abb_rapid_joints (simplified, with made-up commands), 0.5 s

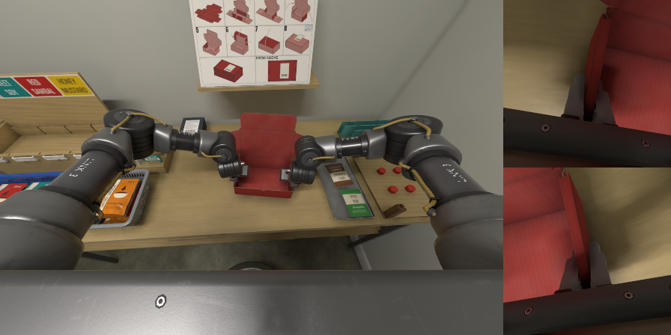R joints 77 23 -109 106 -69 -46 -3, 528 -173 897, 46 -5 -89, -10 -99 0, 9. L joints 78 10 -109 94 -62 -41 -16, 556 61 897, 47 -5 -88, -10 -100 0, 9. Torso joints 847. Base. Head 0 54. Camera 126 -1 1533, 59 0 -81, 0 -100 0
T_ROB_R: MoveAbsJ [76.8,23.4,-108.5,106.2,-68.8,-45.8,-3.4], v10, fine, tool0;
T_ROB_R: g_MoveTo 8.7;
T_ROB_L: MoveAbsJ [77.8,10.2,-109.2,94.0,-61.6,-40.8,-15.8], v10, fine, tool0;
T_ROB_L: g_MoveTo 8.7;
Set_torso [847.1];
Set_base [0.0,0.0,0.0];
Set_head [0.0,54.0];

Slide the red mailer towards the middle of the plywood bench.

T_ROB_R: MoveAbsJ [76.4,18.8,-107.8,102.8,-68.0,-45.1,-6.7], v80, fine, tool0;
T_ROB_R: g_MoveTo 8.4;
T_ROB_L: MoveAbsJ [77.4,14.9,-109.4,98.7,-63.4,-43.3,-11.5], v80, fine, tool0;
T_ROB_L: g_MoveTo 8.3;
